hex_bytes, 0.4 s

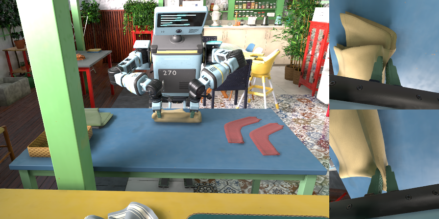R -40 599 1365, 11 94 34, -5 34 -94, 10. L 152 598 1356, -7 94 35, -5 35 -94, 9. Base. Camera 663, -1 38 92, 100 2 0

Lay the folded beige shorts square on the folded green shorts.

81465172967580C7DEF367E765771E6847F4826F3E800800800
